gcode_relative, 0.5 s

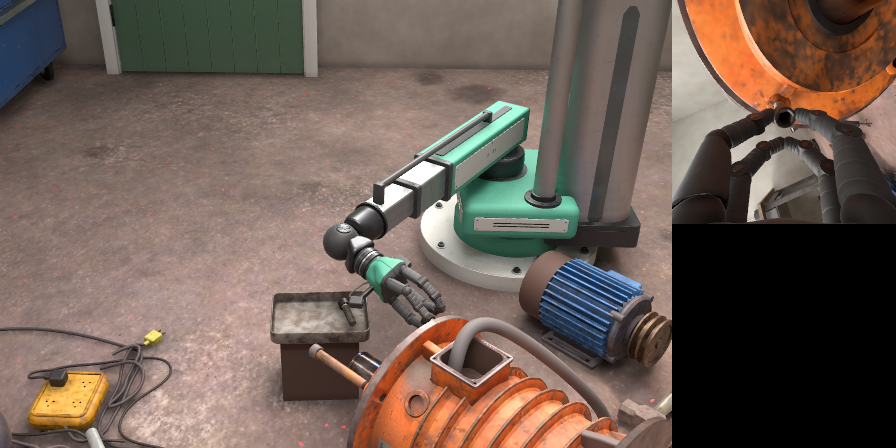R 251 731 300, -72 68 -17, -12 -36 -93, 17, tips 19 -15 145, 18 17 146, -18 5 144, -18 -5 144. Camera 349 1907 1184, 6 -86 -51, -100 -6 -1

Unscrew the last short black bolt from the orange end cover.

G91 G1 X5.4 Y-0.3 Z-16.7 A39.9 B-41.0 C-2.4 S2.1
M100 (thumb) -0.1 -0.1 1.3
M100 (index) 0.0 -1.8 -1.6
